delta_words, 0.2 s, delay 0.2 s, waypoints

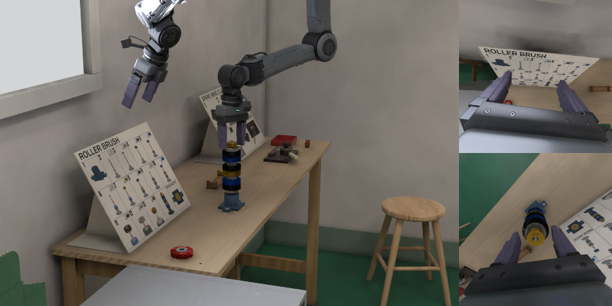R 7 500 2050, 0 100 0, -77 0 -64, 62. L -253 327 1850, -39 90 18, 42 0 91, 92. Base. Camera 709, 0 25 97, 100 0 0

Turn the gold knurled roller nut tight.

R right 1 up 18 tipaway 0 L right 0 B499500500
